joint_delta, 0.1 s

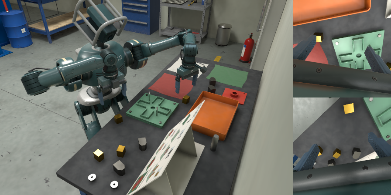R joints 120 36 -88 116 -59 97 -98, 336 -106 208, 0 0 -100, 0 100 0, 110. L joints 122 51 -104 98 -69 98 -135, 451 262 185, 0 0 -100, 0 -100 0, 110. Torso joints 312. Base. Camera 1116 -477 819, -66 48 -58, 59 81 -1

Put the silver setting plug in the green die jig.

L499497498491501501524460 B500500500
